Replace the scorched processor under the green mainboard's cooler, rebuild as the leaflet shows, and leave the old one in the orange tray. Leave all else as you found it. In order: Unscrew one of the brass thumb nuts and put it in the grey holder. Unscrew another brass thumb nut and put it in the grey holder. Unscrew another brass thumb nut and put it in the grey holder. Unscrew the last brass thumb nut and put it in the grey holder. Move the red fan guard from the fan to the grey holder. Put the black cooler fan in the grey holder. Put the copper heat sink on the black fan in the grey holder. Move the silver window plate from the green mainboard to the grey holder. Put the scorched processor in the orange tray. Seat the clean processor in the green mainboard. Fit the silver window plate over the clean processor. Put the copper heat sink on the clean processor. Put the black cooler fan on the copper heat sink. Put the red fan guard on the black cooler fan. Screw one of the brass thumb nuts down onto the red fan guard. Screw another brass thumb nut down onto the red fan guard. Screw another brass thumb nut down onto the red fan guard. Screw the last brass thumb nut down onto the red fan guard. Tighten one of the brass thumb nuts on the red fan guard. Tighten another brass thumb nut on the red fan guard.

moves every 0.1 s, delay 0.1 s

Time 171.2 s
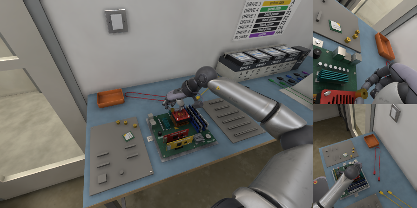C542 R520602356500600500406500535005t514525591i515549592m506537562r492534555e591570295 E470542

R500500499500481500500
R499500498500468499500i501494498m500500497r500500498e487480513
R499499498500456499500t500505498i501493497r500500498
R499500498500444500500t500506498i501492496m500500497r500500498
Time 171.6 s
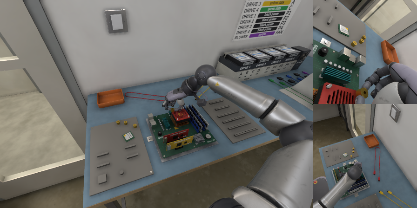C542 R520602356500600500401500516004t515527590i516550591m506537559r492534552e589566297 E470542

R499500498500435500500i501491495m500500497r500500498
R499500498500431501500t500507497i501490495r500500498
R499499497499429500500i502489495m500500498r500501498
R499500497499429500500m500501498r500501498
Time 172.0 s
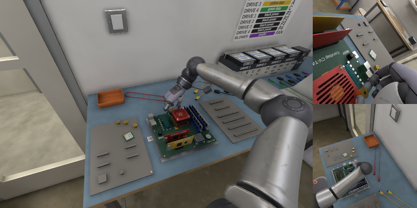C542 R520602355501600501416501445003t515528590i515550592m506537555r492534550e575556307 E470542

R500500497499428500500
R500500497499429500500i502490494r500501499
R501500498500429500500e464489508
R501500498500429500500e470480501
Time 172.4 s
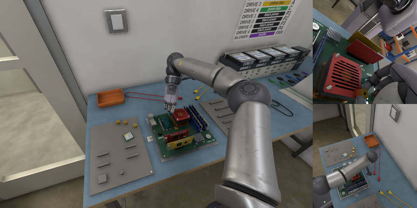C542 R520602355500600500489500401004t514527590i515549592m506538553r492535548e557552316 E470542

R501499499500429499500e473467492
R501499499500430499500e481463487
R502499499500430499500
R502499500500429500500
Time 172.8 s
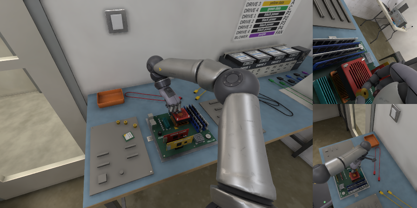C542 R520602354500600500569500427004t515527590i515549591m506538553r492536547e547543315 E470542

R502499500500429500500
R501499500500429500500
R501499501500430500500
R500499501500430500500
